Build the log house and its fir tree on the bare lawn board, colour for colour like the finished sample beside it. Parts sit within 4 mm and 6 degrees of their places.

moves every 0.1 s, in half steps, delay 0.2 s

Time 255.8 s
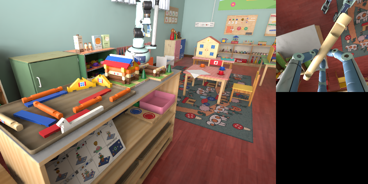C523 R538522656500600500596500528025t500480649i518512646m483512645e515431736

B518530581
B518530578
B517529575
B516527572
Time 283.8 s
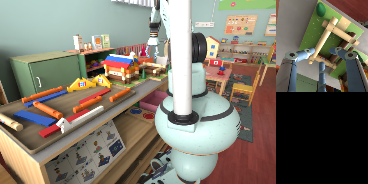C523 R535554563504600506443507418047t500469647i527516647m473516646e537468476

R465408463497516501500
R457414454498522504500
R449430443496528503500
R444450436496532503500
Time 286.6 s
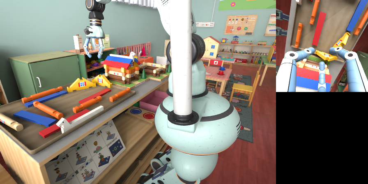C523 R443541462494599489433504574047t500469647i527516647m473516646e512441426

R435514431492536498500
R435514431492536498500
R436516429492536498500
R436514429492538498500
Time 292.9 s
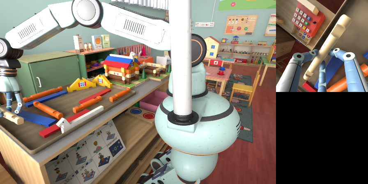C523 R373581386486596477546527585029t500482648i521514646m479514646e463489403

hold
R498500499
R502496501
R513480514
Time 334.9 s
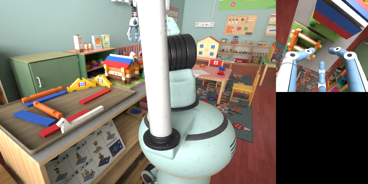C523 R500527545500600500416500554043t500470647i525515647m474515647e516485462

B500506499
B500505500
hold
hold
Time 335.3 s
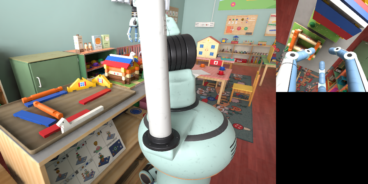C523 R500527544500600500416500555043t500470647i525515647m474515647e515485460

R486506492t500503500i498499500m502499500
R468510476t500504499i494497498m505497498
R446516457t500501500i499499500m501500500
R431524447t500501500m501500500
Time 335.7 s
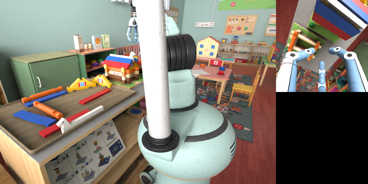C523 R496528541500600500416500555039t500472647i524514647m476514646e513478457

R421528439i502501501m499501501
R418528438
R414528436
R414528436
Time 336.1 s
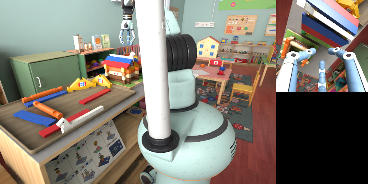C523 R482533530500600500416500554038t500473646i524513647m477514646e505465445

R416528437500502500500
R418528438
R416528437
R413530437
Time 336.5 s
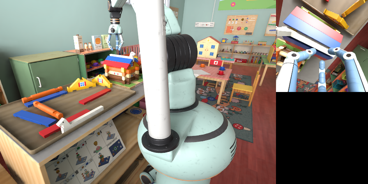C523 R463539516500600501416500555038t500473646i524514647m476514647e497460437

R415528438
R416530437
R416530437
R416530437
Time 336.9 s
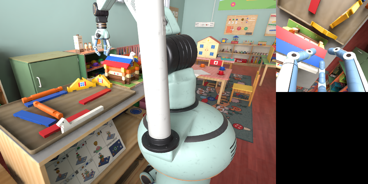C523 R444546502500600501416500555038t500473646i524514647m476514647e489460431

R413528437
R415528438499502502500
R417530439
R416530437
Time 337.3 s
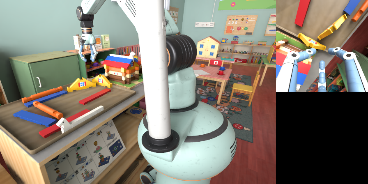C523 R423553486500600501417500556038t500473646i524514647m476514647e480463426

R414528436
R413528437
R415530438
R417532439
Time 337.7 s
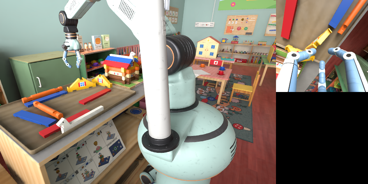C523 R404560472500600501417499556038t500473646i524514647m476514647e470469422

R417534439
R418536438
R420542441
R426550447
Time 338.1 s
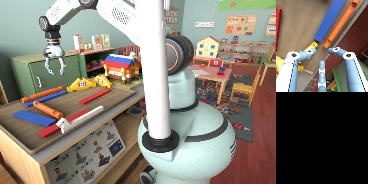C523 R388566460500600501417499556038t500473646i524514647m476514647e459481417

R443554458
R461552472
R480540487
R495528497
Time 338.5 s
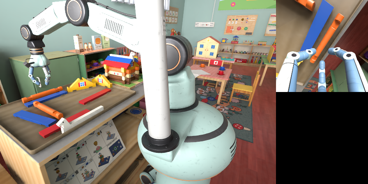C523 R373578449500600501417499556038t500473646i524514647m476514647e450496414

R500516500
R500508500
R500504500
hold
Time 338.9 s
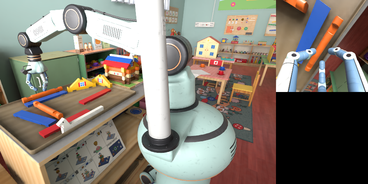C523 R372583448499600501417499556038t500473646i524514647m476514647e450498414

hold
hold
R501512498i499500500m501499500
R503522499
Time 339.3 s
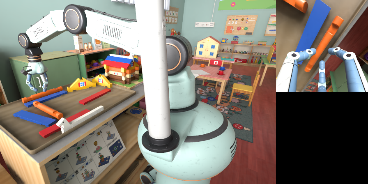C523 R372583448499600501417499556038t500473646i524514647m476514647e450498414

R503524499
R500522500
R500520500
R500516500
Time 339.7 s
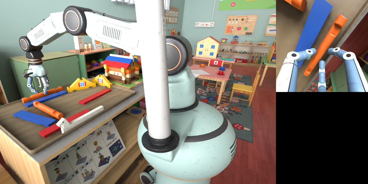C523 R372588448499600501417499556037t500473646i523514647m477513647e449500414

R500510500
hold
hold
hold
